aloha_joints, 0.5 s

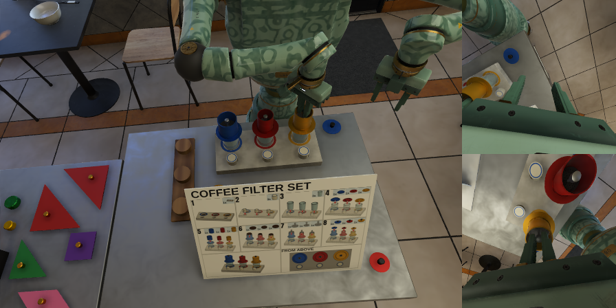R joints 91 6 -89 103 123 -112 -3, 359 47 167, 0 0 -100, -68 -73 0, 12. L joints 89 65 -77 130 133 -120 73, 360 265 203, -1 0 -100, 54 84 -1, 54. Torso joints 369. Base. Camera 912 -77 838, -51 -11 -85, -6 99 -9
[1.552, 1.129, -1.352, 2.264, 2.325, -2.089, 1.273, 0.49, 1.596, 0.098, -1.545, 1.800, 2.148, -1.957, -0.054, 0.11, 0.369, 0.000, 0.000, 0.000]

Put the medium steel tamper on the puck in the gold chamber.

[1.552, 1.129, -1.352, 2.264, 2.325, -2.089, 1.273, 0.49, 1.581, 0.099, -1.551, 1.799, 2.127, -1.950, -0.060, 0.06, 0.369, 0.000, 0.000, 0.000]
